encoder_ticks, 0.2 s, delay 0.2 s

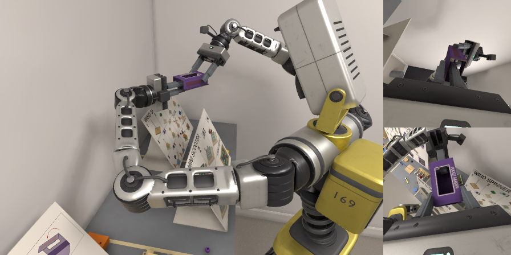R joints 117 16 -86 64 -45 74 144, 484 67 454, 0 71 -71, 100 0 0, 61. L joints 77 55 -58 85 -19 65 23, 484 145 429, 0 -100 0, 1 0 100, 13. Torso joints 457. Base. Camera -128 605 710, 66 -56 -50, -63 -77 3
3375,2225,1075,2780,1539,2891,3691,61,2930,2675,1385,3020,1827,2787,2311,13,457,0,0,2048

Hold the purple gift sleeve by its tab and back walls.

3375,2224,1075,2780,1539,2891,3691,56,2923,2700,1399,2987,1841,2843,2301,13,457,0,0,2048
